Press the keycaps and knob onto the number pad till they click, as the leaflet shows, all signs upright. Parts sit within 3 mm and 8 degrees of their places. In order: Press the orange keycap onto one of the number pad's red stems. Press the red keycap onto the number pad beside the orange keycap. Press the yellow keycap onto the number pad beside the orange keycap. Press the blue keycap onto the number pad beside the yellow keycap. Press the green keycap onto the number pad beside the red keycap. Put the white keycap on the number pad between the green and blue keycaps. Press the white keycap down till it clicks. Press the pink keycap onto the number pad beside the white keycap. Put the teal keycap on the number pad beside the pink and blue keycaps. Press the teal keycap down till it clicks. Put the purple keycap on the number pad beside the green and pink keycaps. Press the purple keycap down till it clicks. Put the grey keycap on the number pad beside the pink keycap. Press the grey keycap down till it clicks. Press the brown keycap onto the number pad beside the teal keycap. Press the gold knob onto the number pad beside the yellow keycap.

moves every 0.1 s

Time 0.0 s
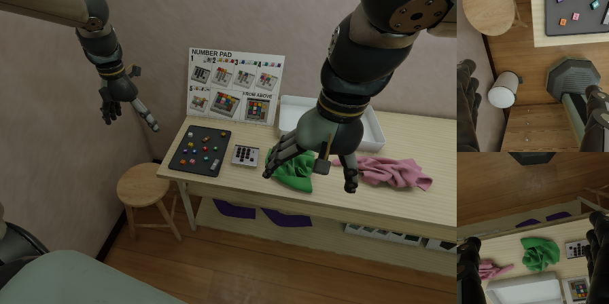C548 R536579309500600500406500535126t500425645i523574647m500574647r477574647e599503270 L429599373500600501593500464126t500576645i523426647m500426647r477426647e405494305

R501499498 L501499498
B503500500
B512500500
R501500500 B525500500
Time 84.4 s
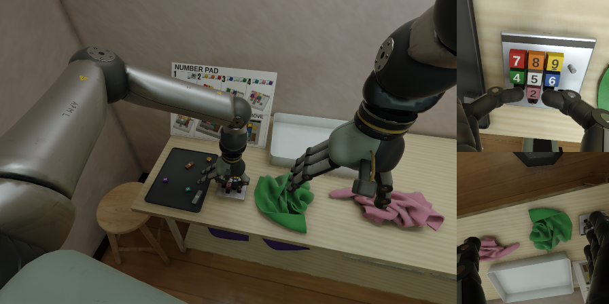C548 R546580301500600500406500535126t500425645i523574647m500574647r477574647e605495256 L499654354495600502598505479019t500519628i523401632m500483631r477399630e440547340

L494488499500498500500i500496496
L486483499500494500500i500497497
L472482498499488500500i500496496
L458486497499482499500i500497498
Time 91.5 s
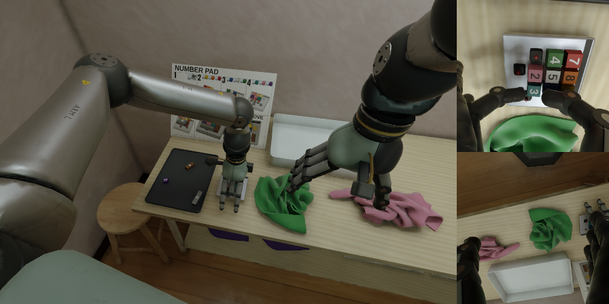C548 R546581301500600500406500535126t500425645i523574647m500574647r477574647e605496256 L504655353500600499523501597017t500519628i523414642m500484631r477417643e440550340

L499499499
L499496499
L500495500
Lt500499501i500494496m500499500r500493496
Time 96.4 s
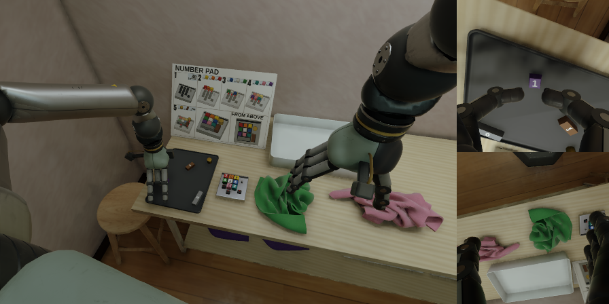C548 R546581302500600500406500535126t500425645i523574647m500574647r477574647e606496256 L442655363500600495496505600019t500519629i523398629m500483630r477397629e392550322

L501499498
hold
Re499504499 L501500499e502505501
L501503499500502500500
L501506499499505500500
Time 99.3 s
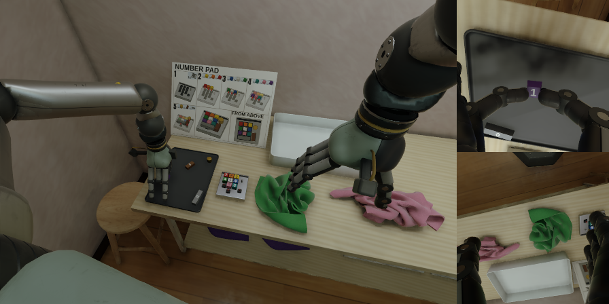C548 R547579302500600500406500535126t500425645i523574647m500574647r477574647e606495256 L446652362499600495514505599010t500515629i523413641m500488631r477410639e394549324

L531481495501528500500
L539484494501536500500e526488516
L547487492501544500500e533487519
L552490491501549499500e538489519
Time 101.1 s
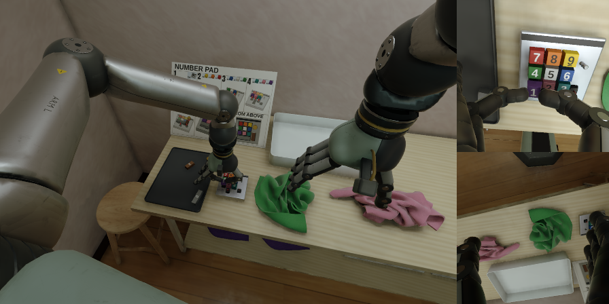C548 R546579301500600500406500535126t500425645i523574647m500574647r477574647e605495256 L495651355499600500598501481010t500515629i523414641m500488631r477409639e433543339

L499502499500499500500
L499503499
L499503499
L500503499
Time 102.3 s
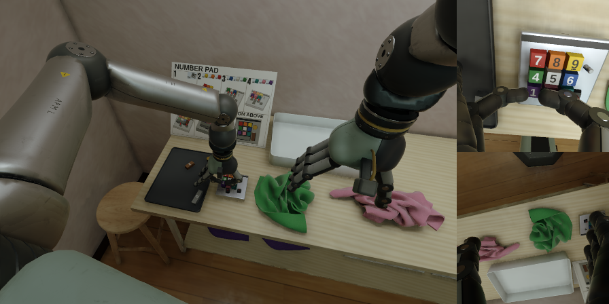C548 R546579301500600500406500535126t500425645i523574647m500574647r477574647e605495256 L494653355499600500598501482010t500515629i523414641m500488631r477409639e433545339

L500496499
hold
L500499498
L500501498
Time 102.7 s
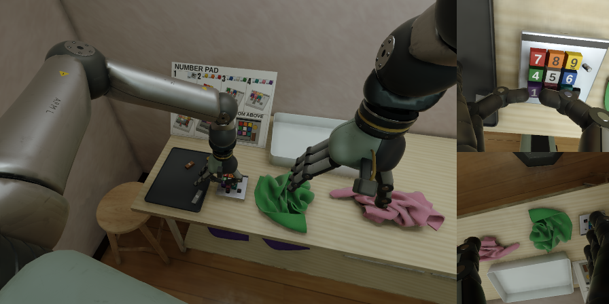C548 R546579301500600500406500535126t500425645i523574647m500574647r477574647e605495256 L495652355499600500598501482010t500516629i523414641m500488630r477409639e433544339

L500502499
hold
L500501499
hold
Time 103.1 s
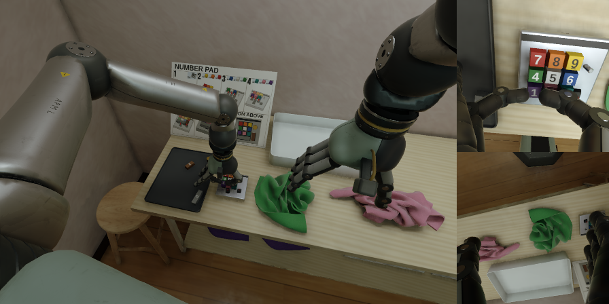C548 R546579301500600500406500535126t500425645i523574647m500574647r477574647e605495256 L495653355499600500598501482010t500516629i523414641m500488630r477409639e433545339

L500499499
hold
hold
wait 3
Lm500504498
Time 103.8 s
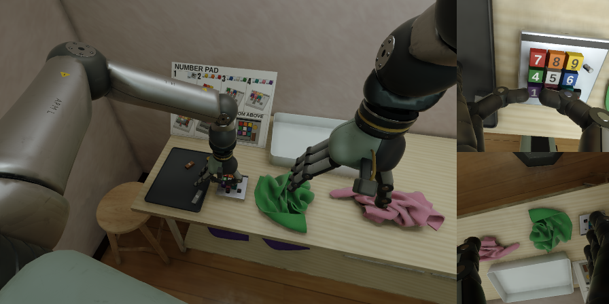C548 R546579301500600500406500535126t500425645i523574647m500574647r477574647e605495256 L495653355499600500598501482010t500516629i523414641m500488630r477409639e433545339

Lt500499499m500502499r500499500
Lt500501500m500499500
hold
Lr500500501
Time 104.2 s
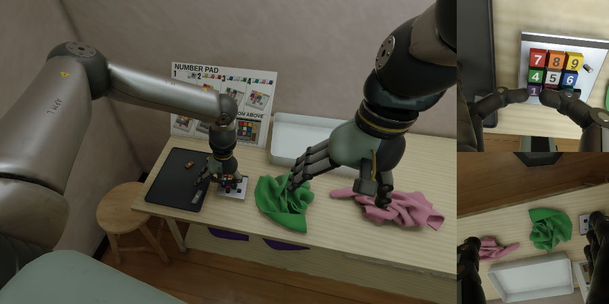C548 R546579301500600500406500535126t500425645i523574647m500574647r477574647e605495256 L495653355499600500598501482010t500516629i523414641m500488630r477409639e433545339

Lt500502500m500498500
Lt500503500m500497500r500501501
Lm500498500
hold
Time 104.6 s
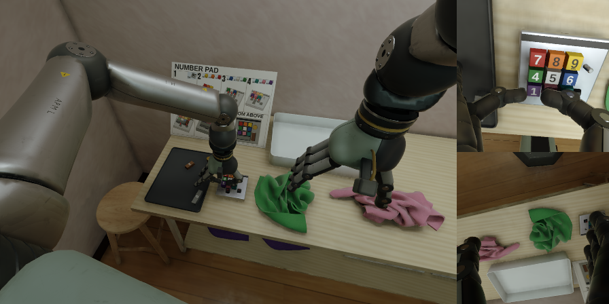C548 R546579301500600500406500535126t500425645i523574647m500574647r477574647e605495256 L495653355499600500598501482015t500518629i523414641m500485630r477410640e433545339

L500498499
L500496499
L500496499t500499500i500493496m500499500r500494496
Li500490493
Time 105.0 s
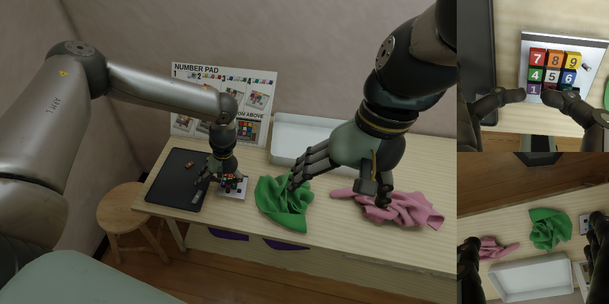C548 R546579301500600500406500535126t500425645i523574647m500574647r477574647e605495256 L495652355499600500598501482016t500519629i523410639m500485630r477408638e433544339

Li500490493
Li500492493r500496497
Li500493494r500496497
Lr500496497
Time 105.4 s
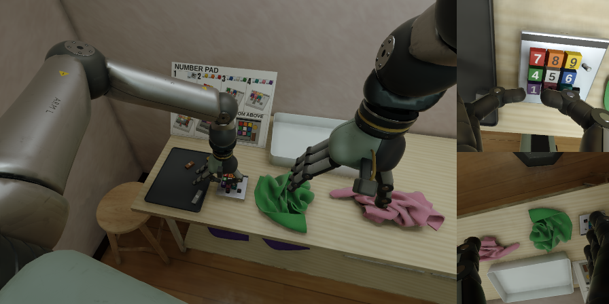C548 R546579301500600500406500535126t500425645i523574647m500574647r477574647e605495256 L495652355499600500598501482016t500518629i523402633m500485630r477404635e433544339

Li500497498m500499500r500496496
L499499499i500496496r500496496
hold
Li500497497r500497498
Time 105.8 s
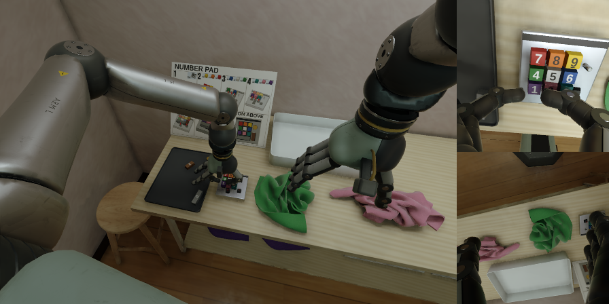C548 R546579301500600500406500535126t500425645i523574647m500574647r477574647e605495256 L494652355499600500598501482016t500518629i523399630m500484630r477404635e433544339

hold
Lr500496497
L499499499r500495496
L497499499500500501500
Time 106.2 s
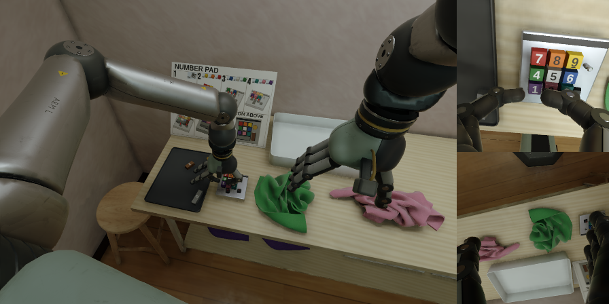C548 R546579301500600500406500535126t500425645i523574647m500574647r477574647e605495256 L494652355499600500598501482016t500518629i523398629m500484630r477399631e432544339

L495499500500500502500
L495499501500500502500
L495499501500500502500
L495499500501500502500
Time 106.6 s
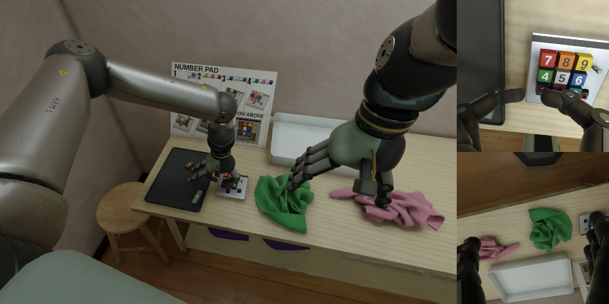C548 R546579301500600500406500535126t500425645i523574647m500574647r477574647e605495256 L492652355496600500598504482016t500518629i523398629m500484630r477397629e433544339

L496500500501500502500
L498502499
L500503499
L500504499
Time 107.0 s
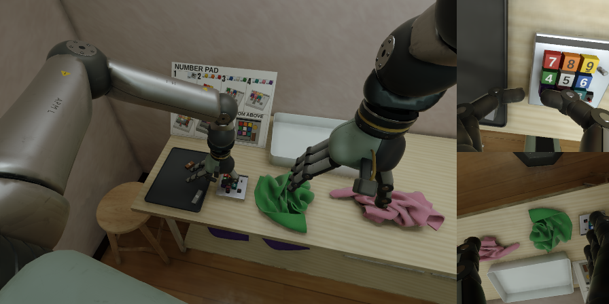C548 R546579301500600500406500535126t500425645i523574647m500574647r477574647e605495256 L491653356495600501598506482016t500517628i523398629m500484630r477397629e433544339

L499505499
L499504499
Lt500502502
Lt500502503
hold
L499499499500500500500t500503504
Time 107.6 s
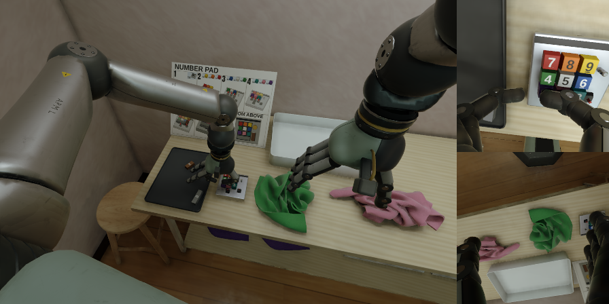C548 R546579302500600500406500535126t500425645i523574647m500574647r477574647e605495256 L491654356495600501598505482015t500517627i523398629m500484630r477397629e433545340

hold
hold
L500501499t500503503
hold
hold
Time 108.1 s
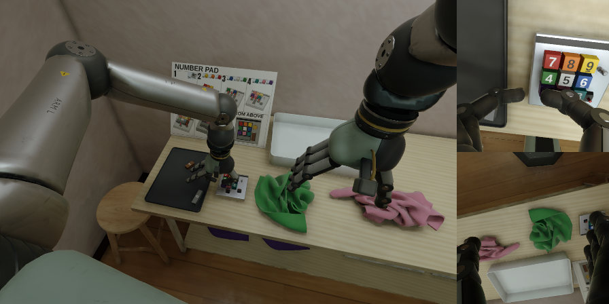C548 R546579302500600500406500535126t500425645i523574647m500574647r477574647e605495256 L491653356495600501598505482016t500517629i523398629m500484630r477397629e433544340

L497493498500501501500t500504503m500499501
L494485496500502501500
L488482492500504500500t500501500m500499500
L481484488500506500500t500499498
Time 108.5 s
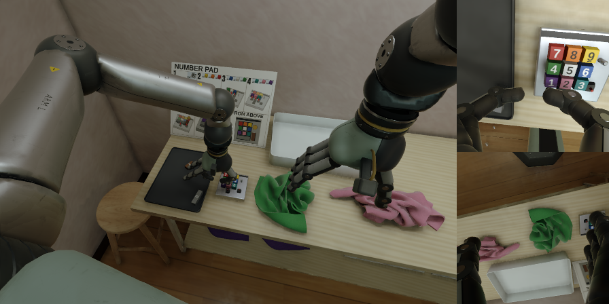C548 R546579301500600500406500535126t500425645i523574647m500574647r477574647e605495255 L488648354495600501597505478020t500521631i523398629m500483631r477397629e429541338

L474491484500508500500
L471497483500509500500
L472505484500509500500
L477511487499508500500
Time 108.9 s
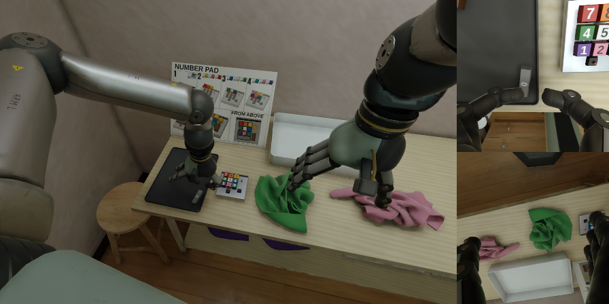C548 R546579302500600500406500535126t500425645i523574647m500574647r477574647e605495256 L477647348495600502594505466019t500519629i523398629m500483630r477397629e417540335

L485515491499505500500
L493515495500502500500
L497510497
hold
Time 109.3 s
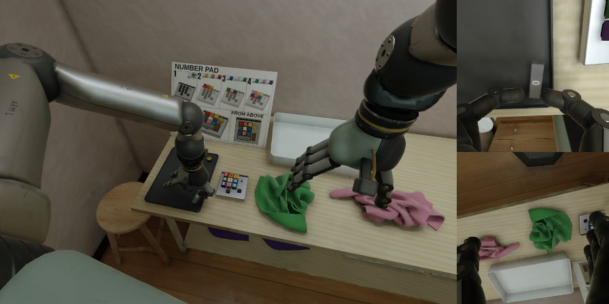C548 R546579302500600500406500535126t500425645i523574647m500574647r477574647e605495256 L472653345495600501592505461019t500519629i523398629m500483630r477397629e414544334

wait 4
L501499499
hold
hold
hold
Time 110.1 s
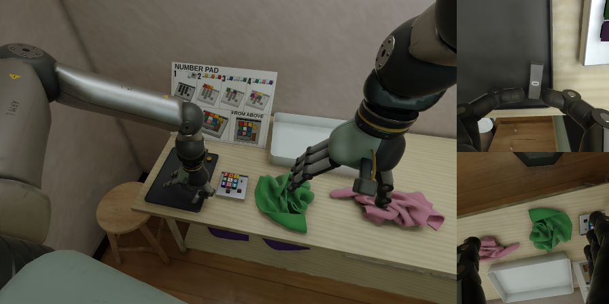C548 R546579302500600500406500535126t500425645i523574647m500574647r477574647e605495256 L472653345495600502592505462019t500519629i523398629m500483630r477397629e414544334

L501503498
L501507498
L501509498
L500510498501501500500
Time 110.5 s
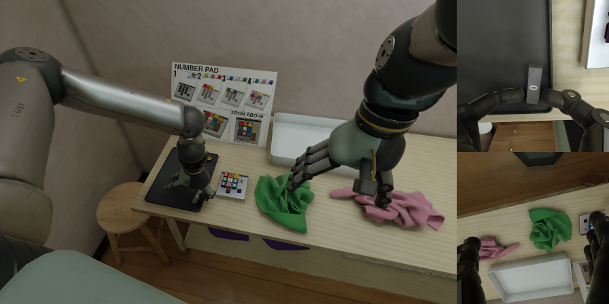C548 R546579302500600500406500535126t500425645i523574647m500574647r477574647e605495256 L472657345495600502592505461019t500519629i523398629m500483630r477397629e415545335

L500508499
L500504499
L500501499
L500500499
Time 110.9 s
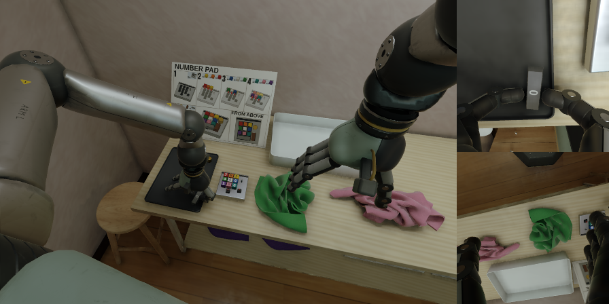C548 R546579302500600500406500535126t500425645i523574647m500574647r477574647e605495256 L472659345495600502592505461019t500519629i523398629m500483630r477397629e415547335

hold
Lt500498499m500502500
Lt500495499m500505500
Lt500495500
Lt500496500m500505500
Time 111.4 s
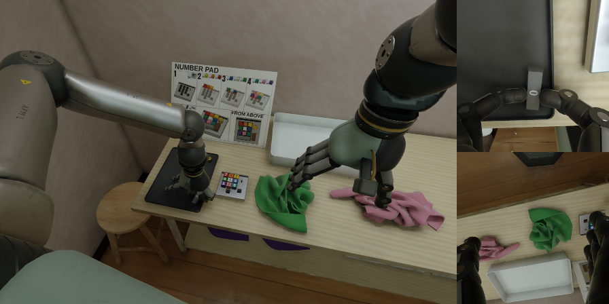C548 R546579302500600500406500535126t500425645i523574647m500574647r477574647e605495256 L472659345495600502592505461011t500515629i523398629m500487630r477397629e415547335

Lt500497500m500505500
Lt500501500m500501500
Lt500500499i500501501m500503498r500502501
Lt500498498i500505504m500505497r500505504
Li500506505r500506505
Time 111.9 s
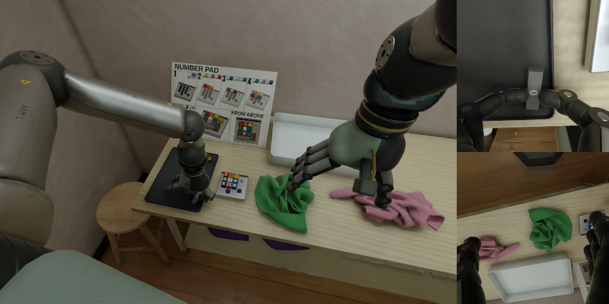C548 R546579302500600500406500535126t500425645i523574647m500574647r477574647e605495256 L472659345495600502592505461010t500515629i523399630m500488630r477400631e415547335

Lt500496498i500506505r500506505
Li500506505r500506505
Li500507505r500507505
Li500507504m500505497r500507504
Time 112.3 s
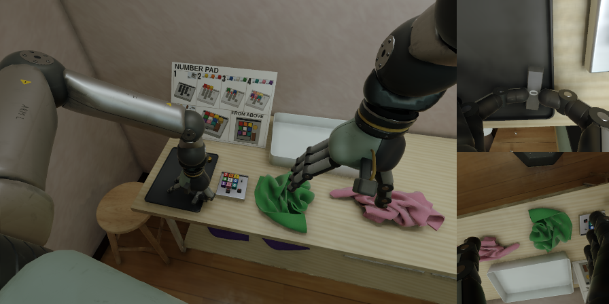C548 R546579302500600500406500535126t500425645i523574647m500574647r477574647e605495256 L472659345495600502592505461009t500515629i523407637m500488631r477407637e415547335

L501498499i500507504r500506504
L501491499500498500500i500507504r500506504
L502483499500495500500r500506503e503488500
L506479500500489500500i500505503r500503502e506487501
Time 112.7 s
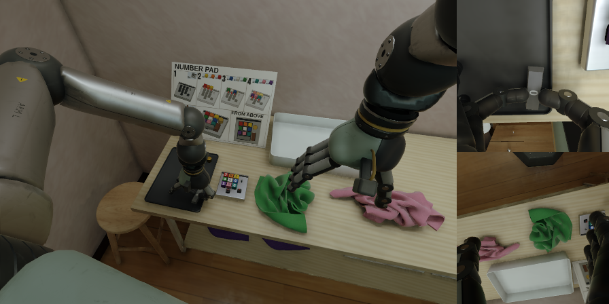C548 R546579301500600500406500535126t500425645i523574647m500574647r477574647e605495256 L473655345495600502593505464009t500515629i523415641m500488631r477415642e415544335

L510479501500482500500r500502501e508491502
L515482502500472500500e509497503
L519484502500463500500e513499504
L523487503500456499500e516501505
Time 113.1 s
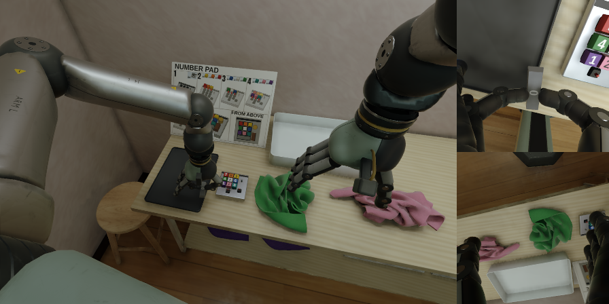C548 R546579302500600500406500535126t500425645i523574647m500574647r477574647e605495256 L479647346495600500600505505009t500515629i523418643m500488630r477417643e418541336

L526490503501451499500
L527495503501448499500
L526499503501449499500e523499505
L524502503501453500500e524497505
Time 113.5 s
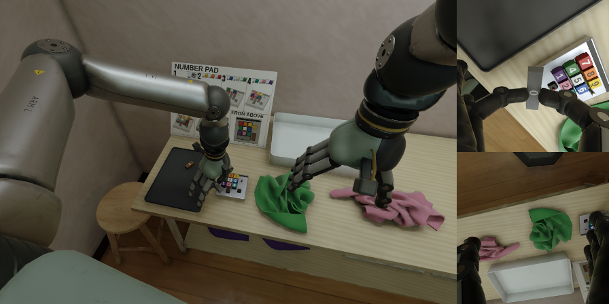C548 R546579301500600500406500535126t500425645i523574647m500574647r477574647e605495256 L490645348498600498569503572009t500515629i523418643m500488630r477417643e427542338

L521504502501459500500
L516507501501469499500
L511508501501477499500
L506508500501487500500
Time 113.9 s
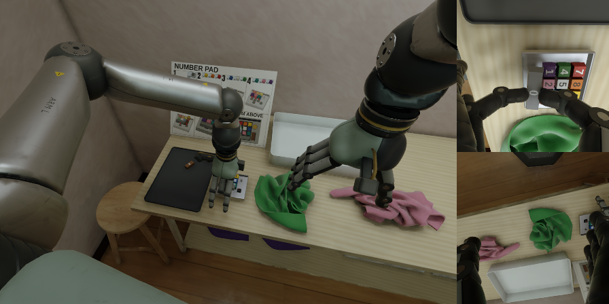C548 R546579301500600500406500535126t500425645i523574647m500574647r477574647e605495256 L498647349499600498525502597009t500515629i523418643m500488630r477417643e432545339

L503508499501494500500
L501505499
L500501499500499500500
hold
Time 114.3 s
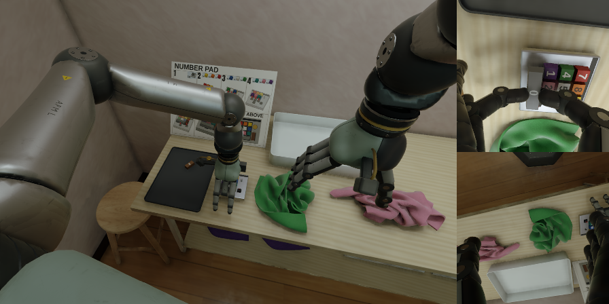C548 R546579301500600500406500535126t500425645i523574647m500574647r477574647e605495255 L499650349499600499519501598009t500515629i523418643m500488630r477417643e434547340

hold
hold
L499500499
L499502499501501499500
L499503498
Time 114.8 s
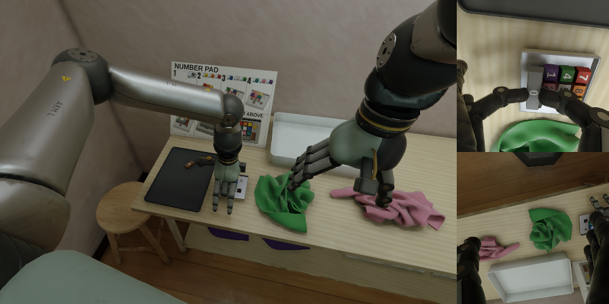C548 R546579301500600500406500535126t500425645i523574647m500574647r477574647e605495255 L498651349500600499520500598009t500515629i523418643m500488630r477417643e433548340

L499503498
L499503499
L500503499
L500502499
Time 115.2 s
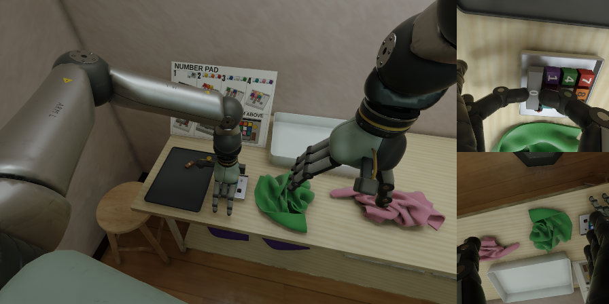C548 R546579301500600500406500535126t500425645i523574647m500574647r477574647e605495255 L498652349500600499520501598009t500515629i523418643m500488630r477417643e433548340

L500502499
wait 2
Lt500498499m500504498r500501500
Lt500499500m500501500r500501500
Lt500501500m500499500r500499500
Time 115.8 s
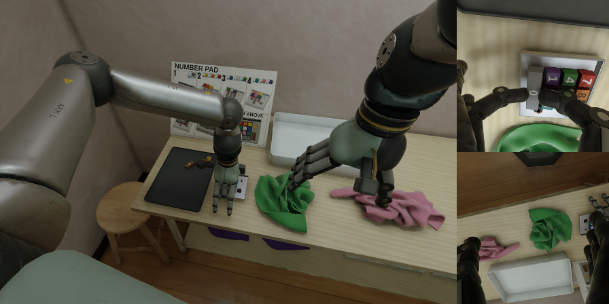C548 R546579301500600500406500535126t500425645i523574647m500574647r477574647e605495256 L498653349500600500520500598010t500515629i523418643m500488631r477418643e433549340

Lr500499500
Lt500502500m500498500
hold
Lt500503500m500497500
Lt500504501m500498500
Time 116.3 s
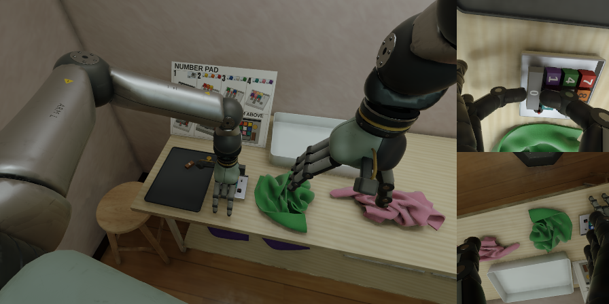C548 R546579301500600500406500535126t500425645i523574647m500574647r477574647e605495256 L498653349500600500520500598014t500517628i523418643m500485631r477417643e433549340

hold
Lt500503501
L500499499
L500497499
L500495499t500502501
L500496499t500499500i500492496m500499500r500493496
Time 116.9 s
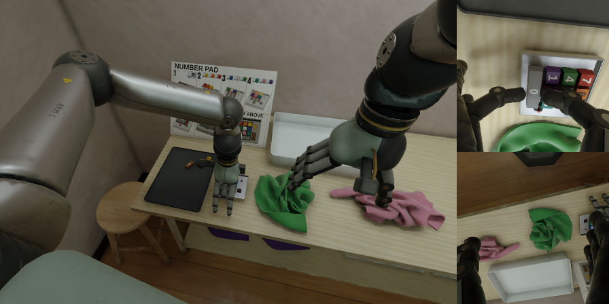C548 R546579301500600500406500535126t500425645i523574647m500574647r477574647e605495255 L498652349500600500520500598018t500520629i523418643m500484631r477417643e433548340

Li500487492r500488492
Lt500498500i500487491r500488492
Li500489492r500489492
Li500491493r500491493
